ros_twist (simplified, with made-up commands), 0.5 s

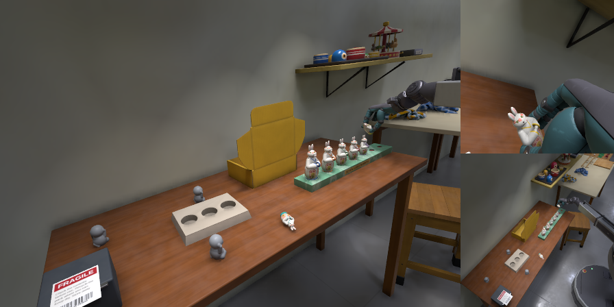R 658 -605 126, 38 5 -92, 70 -66 26, 28, tips 14 21 122, 23 64 123, 6 63 123, -8 29 64, -17 31 56. Base. Camera 501 554 415, 61 -73 -33, -79 -61 -10

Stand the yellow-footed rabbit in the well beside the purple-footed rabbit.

twist: {linear: {x: 0.003, y: 0.001, z: -0.001}, angular: {x: 0.00, y: 0.00, z: 0.00}}
gripper: {position: 0.013}
thumb: {thumb_x: 0.000, thumb_y: 0.000, thumb_z: 0.000}
index: {index_x: 0.000, index_y: 0.000, index_z: 0.000}
middle: {middle_x: 0.000, middle_y: 0.000, middle_z: 0.000}
ring: {ring_x: 0.000, ring_y: 0.000, ring_z: 0.000}
little: {little_x: 0.000, little_y: 0.000, little_z: 0.000}
cmd_vel: {linear: {x: -0.050, y: -0.019}, angular: {z: 0.004}}
